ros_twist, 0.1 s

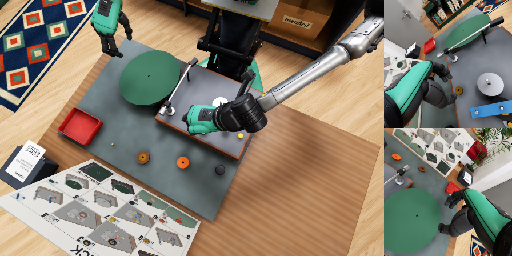R 442 -229 1050, -1 0 -100, 100 -8 -1, 48, tips 15 15 125, 24 79 126, 7 79 125, -10 40 66, -21 39 59. L 557 74 969, 0 0 -100, -11 99 0, 37, tips 15 -21 124, 24 -73 125, 7 -72 125, -10 -40 66, -21 -40 60. Base. Camera 745 163 1588, -25 -18 -95, -40 92 -6

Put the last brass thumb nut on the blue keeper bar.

right_twist: {linear: {x: 0.000, y: 0.000, z: 0.000}, angular: {x: 0.00, y: 0.00, z: 0.00}}
right_gripper: {position: 0.049}
right_thumb: {thumb_x: 0.000, thumb_y: 0.000, thumb_z: 0.000}
right_index: {index_x: 0.000, index_y: 0.000, index_z: 0.000}
right_middle: {middle_x: 0.000, middle_y: 0.000, middle_z: 0.000}
right_ring: {ring_x: 0.000, ring_y: 0.000, ring_z: 0.000}
right_little: {little_x: 0.000, little_y: 0.000, little_z: 0.000}
left_twist: {linear: {x: -0.002, y: -0.002, z: -0.025}, angular: {x: 0.00, y: 0.01, z: 0.37}}
left_gripper: {position: 0.037}
left_thumb: {thumb_x: 0.000, thumb_y: 0.000, thumb_z: 0.000}
left_index: {index_x: 0.000, index_y: 0.000, index_z: 0.000}
left_middle: {middle_x: 0.000, middle_y: 0.000, middle_z: 0.000}
left_ring: {ring_x: 0.000, ring_y: 0.000, ring_z: 0.000}
left_little: {little_x: 0.000, little_y: 0.000, little_z: 0.000}
cmd_vel: {linear: {x: 0.000, y: 0.000}, angular: {z: 0.00}}
